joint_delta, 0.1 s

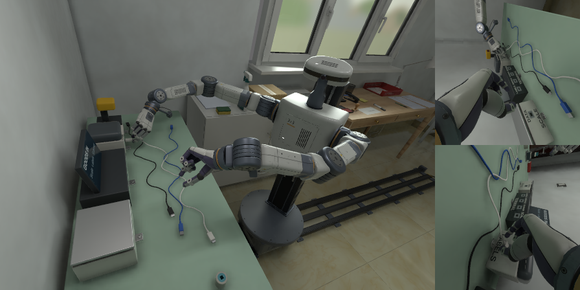R joints 105 70 -106 69 126 -41 -96, 680 -523 51, 64 -29 -71, 42 91 0, 11, tips 15 28 124, 16 65 125, 6 44 74, -10 40 66, -21 39 59. L joints 98 -2 -64 30 108 -66 -102, 749 -90 169, 64 -30 -71, 42 91 0, 17, tips 15 -25 124, 15 -69 125, 6 -44 74, -10 -40 66, -22 -39 59. Torso joints 525. Base. Camera 1059 264 638, -64 -51 -58, -68 73 11

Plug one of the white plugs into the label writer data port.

R500504497511491508505494t500504500i500495500m500500500r500500500l500500500 L500500500501500500500499t500500500i500500500m500500499r500499500l501500501 B500500500
